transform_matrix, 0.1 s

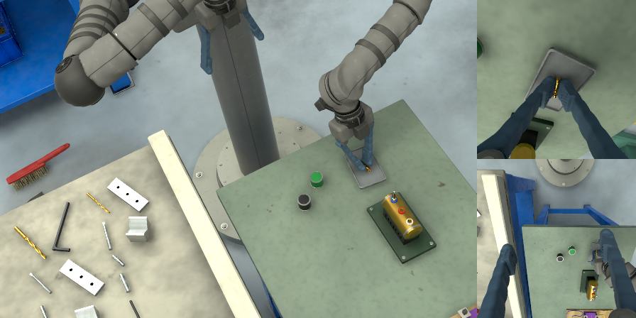R 326 -94 353, 0 0 -100, -12 99 0, 124. L 552 90 19, 27 4 -96, -13 99 0, 6. Camera 1352 -406 1575, -53 13 -84, 47 87 -16
right matrix: -0.993 -0.120 -0.001 0.326 -0.120 0.993 0.002 -0.094 0.001 0.002 -1.000 0.353; gripper: 0.124
left matrix: -0.953 -0.134 0.272 0.552 -0.130 0.991 0.035 0.090 -0.274 -0.002 -0.962 0.019; gripper: 0.006

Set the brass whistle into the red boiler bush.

right matrix: -0.993 -0.120 -0.002 0.327 -0.120 0.993 0.002 -0.094 0.001 0.002 -1.000 0.353
left matrix: -0.953 -0.135 0.271 0.552 -0.130 0.991 0.036 0.090 -0.273 -0.001 -0.962 0.024
